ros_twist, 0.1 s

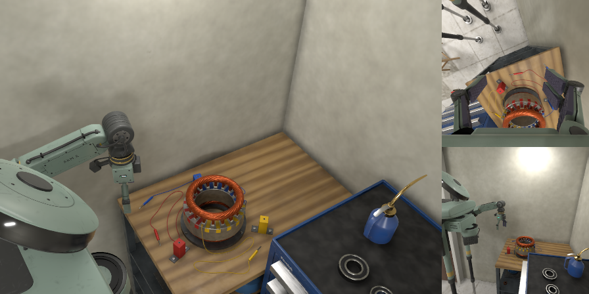R 425 265 1023, -1 0 -100, 43 90 0, 104. Base. Camera 107 -551 1989, 46 58 -67, 81 -59 5

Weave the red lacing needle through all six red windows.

twist: {linear: {x: 0.111, y: 0.008, z: -0.183}, angular: {x: 0.00, y: -0.01, z: -2.02}}
gripper: {position: 0.068}
cmd_vel: {linear: {x: 0.002, y: -0.004}, angular: {z: 0.00}}
